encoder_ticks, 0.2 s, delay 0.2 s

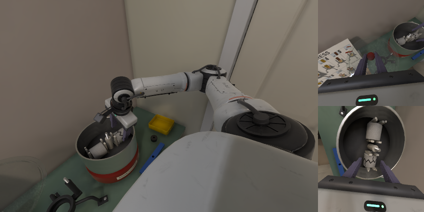R joints 70 69 -73 120 -115 82 -28, 468 -320 165, 34 -6 -94, 92 -18 34, 72. L joints 76 29 -57 124 -120 100 56, 471 46 317, 54 -26 -80, -43 -90 0, 28. Torso joints 395. Base. Camera 115 -74 598, 41 -68 -60, -86 -52 0
2840,2829,1222,3418,743,2987,1732,72,2914,2378,1395,3460,686,3185,2685,28,395,0,0,2048

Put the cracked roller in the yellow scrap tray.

2820,2814,1167,3376,698,2920,1732,72,2916,2378,1396,3460,688,3186,2686,0,394,0,0,2048
